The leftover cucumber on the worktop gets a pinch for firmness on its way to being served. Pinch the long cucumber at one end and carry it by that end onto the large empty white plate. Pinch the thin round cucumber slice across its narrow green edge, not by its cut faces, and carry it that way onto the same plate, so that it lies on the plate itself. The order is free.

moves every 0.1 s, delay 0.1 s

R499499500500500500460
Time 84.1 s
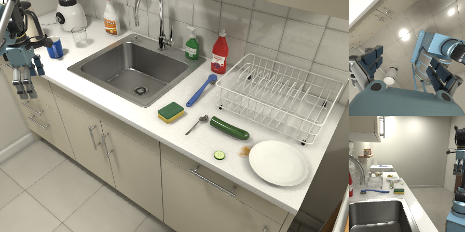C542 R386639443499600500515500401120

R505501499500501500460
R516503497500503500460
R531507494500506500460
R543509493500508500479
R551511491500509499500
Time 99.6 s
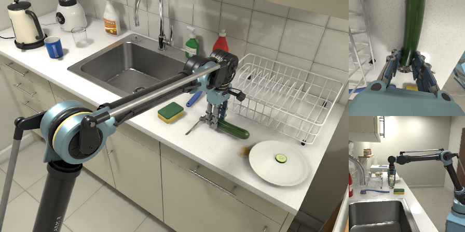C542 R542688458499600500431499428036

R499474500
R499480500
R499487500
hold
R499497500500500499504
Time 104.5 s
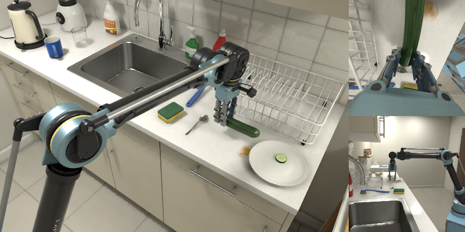C542 R549679448500600500431500427036

R532497455
R532497455
R532496455
R532497455
R529503458
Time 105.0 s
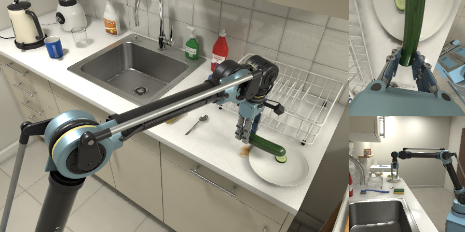C542 R566678425500600501431500427036

R524509464
R515513478
R507513490
R501509498
hold
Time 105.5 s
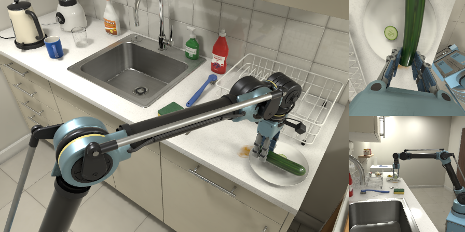C542 R576683411500600501431500428036

hold
hold
R499499500
R499501500
R499504500
R499504499
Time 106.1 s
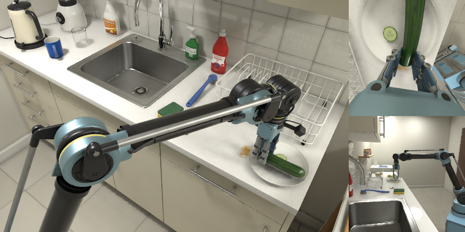C542 R576684411500600500431500428036

R499504499
R499504500
R499505500499499500500
R499504500
R499498500500500500500
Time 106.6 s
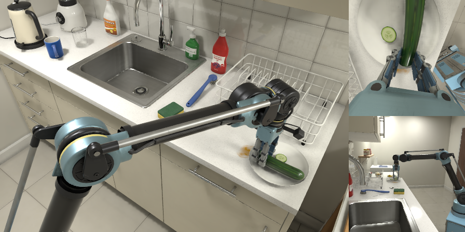C542 R576688411500600500431500427036

hold
hold
hold
hold
hold
R499498500500500500519
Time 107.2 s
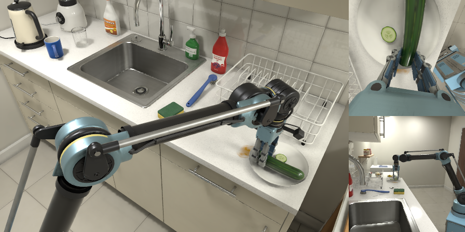C542 R576688411500600500431500427036

hold
hold
hold
R499498500
R499491500
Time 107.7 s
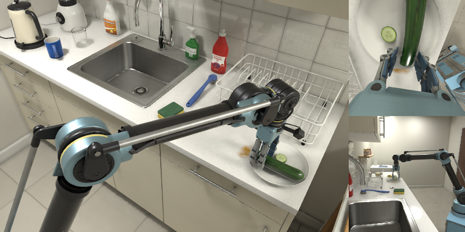C542 R576687411500600500431500427055

R499481500
R499467500
R499457500
R499452500
R499453500
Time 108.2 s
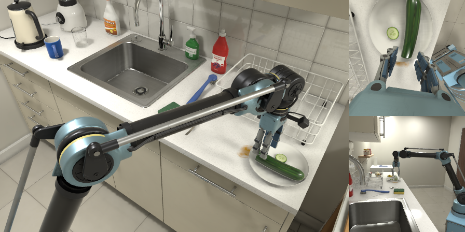C542 R576674411500600500431500427055

R499462500
R498473500
R499486500
hold
hold
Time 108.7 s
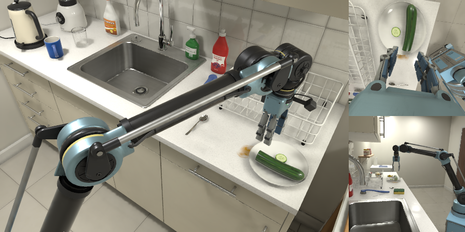C542 R576660411500600500431500427055

hold
hold
hold
hold
hold
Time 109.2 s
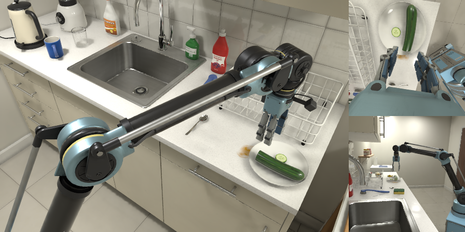C542 R576660411500600500431500427055

hold
hold
hold
hold
hold
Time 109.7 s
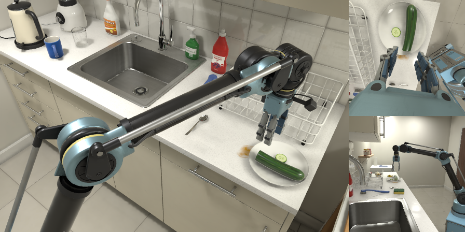C542 R576660411500600500431500427055

done
